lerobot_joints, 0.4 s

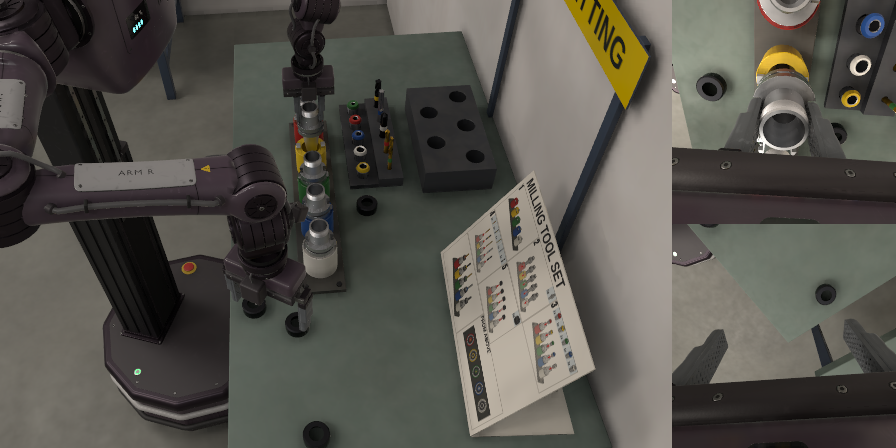R joints 97 67 -107 101 -79 1 45, 454 -358 310, -1 0 -100, 98 -20 -1, 110. L joints 83 55 -120 117 -59 -19 77, 343 226 183, 0 0 -100, 94 33 0, 40. Torso joints 920. Base. Camera 696 -850 1174, -17 61 -78, 97 25 -1
{"right_j1.pos": 97.1, "right_j2.pos": 66.8, "right_j3.pos": -107.5, "right_j4.pos": 100.5, "right_j5.pos": -79.0, "right_j6.pos": 0.8, "right_j7.pos": 45.0, "right_grip.pos": 100, "left_j1.pos": 83.1, "left_j2.pos": 55.2, "left_j3.pos": -119.8, "left_j4.pos": 117.3, "left_j5.pos": -59.3, "left_j6.pos": -19.3, "left_j7.pos": 77.0, "left_grip.pos": 36, "t1.pos": 920.5, "forward.pos": 0.0, "left.pos": 0.0, "turn_left.pos": 0.0}

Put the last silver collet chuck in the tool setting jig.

{"right_j1.pos": 97.1, "right_j2.pos": 67.0, "right_j3.pos": -107.5, "right_j4.pos": 100.7, "right_j5.pos": -79.0, "right_j6.pos": 0.8, "right_j7.pos": 44.9, "right_grip.pos": 100, "left_j1.pos": 77.6, "left_j2.pos": 52.3, "left_j3.pos": -120.7, "left_j4.pos": 111.7, "left_j5.pos": -53.9, "left_j6.pos": -21.4, "left_j7.pos": 73.7, "left_grip.pos": 26, "t1.pos": 920.9, "forward.pos": 0.1, "left.pos": 0.0, "turn_left.pos": 0.0}
